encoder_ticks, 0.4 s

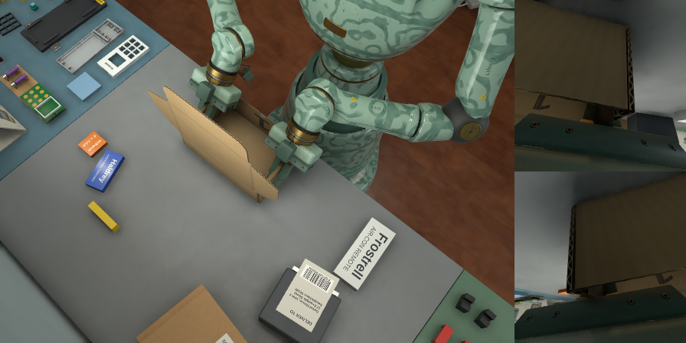R joints 22 24 -50 108 25 -90 81, 466 -127 31, 60 1 -80, 0 100 1, 9. L joints 26 22 -56 106 25 -93 87, 468 98 35, 62 0 -79, 0 100 0, 9. Torso joints 357. Base. Camera 791 316 935, -32 -26 -91, -65 76 1
2300,2327,1480,3272,2336,1025,2969,9,2346,2294,1416,3249,2331,987,3036,9,357,0,0,2048

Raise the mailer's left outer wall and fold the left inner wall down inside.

2295,2337,1473,3268,2307,1058,2972,0,2347,2297,1405,3222,2314,1027,3030,9,356,0,0,2048
